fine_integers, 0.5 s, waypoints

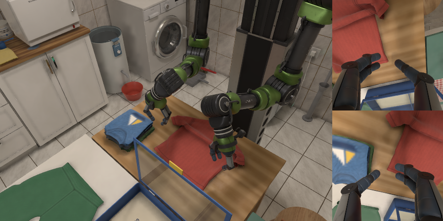R 477 -146 144, 0 0 -100, -38 93 0, 32, tips 0 -25 145, 12 24 147, -12 24 146. L 481 181 145, 0 0 -100, 39 92 0, 31, tips 0 24 145, 12 -23 146, -12 -24 146. Base. Camera 955 408 909, -49 -52 -70, -68 73 -5
47748,-14596,14398,6058,-30798,-47,3239,0,-2521,14549,1152,2419,14656,-1151,2437,14639,48146,18055,14490,6273,30772,-43,3054,0,2422,14498,1152,-2325,14625,-1151,-2360,14620,0,0,0

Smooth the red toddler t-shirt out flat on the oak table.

51221,-10627,5096,-493,-31380,-785,2764,0,-2362,14544,1151,2222,14646,-1152,2212,14632,52756,13572,5307,790,31380,-690,2976,0,2375,14536,1152,-2150,14633,-1152,-2186,14628,18,5,2
